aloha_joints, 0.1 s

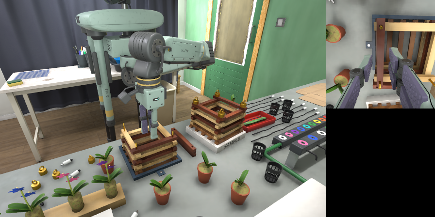R joints -41 108 74 104 68 101 22, 668 -116 157, -1 0 -100, -100 -1 1, 28. Torso joints 582. Base. Camera 1097 -297 471, -79 41 -46, 47 88 -1
[-0.716, 1.892, 1.287, 1.808, 1.179, 1.755, 0.386, 0.24, 0.582, 0.000, 0.000, 0.000]

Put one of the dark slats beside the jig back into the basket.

[-0.789, 1.938, 1.251, 1.815, 1.130, 1.773, 0.245, 0.24, 0.582, 0.000, 0.000, 0.000]
